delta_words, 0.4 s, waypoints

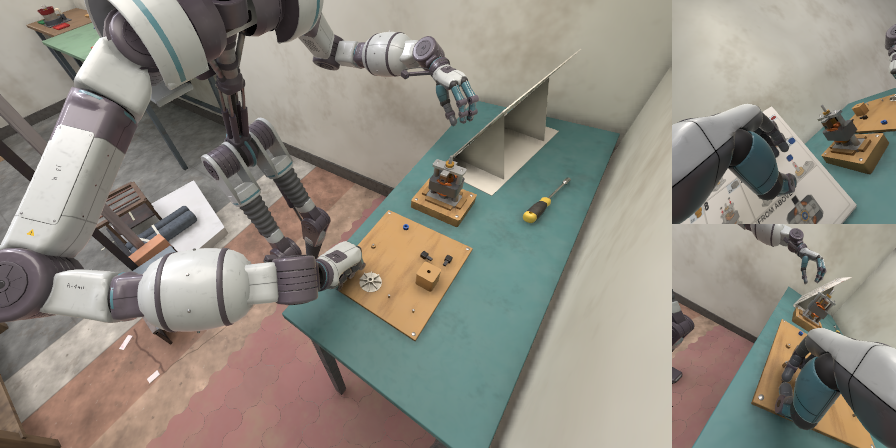R -55 705 424, 9 99 10, 68 -13 72, 0, tips 24 45 134, 28 69 136, 9 54 86. L 308 566 871, 22 79 -57, -27 61 74, 40, tips 21 -28 153, 30 -89 155, 6 -89 154. Base. Camera 1524, -9 76 65, 99 12 0

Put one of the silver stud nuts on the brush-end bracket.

R right 1 up 10 away 1 tipaway 0t501505498i500496498m500500495 L right 0 open 1t500500500i500500500m500500500
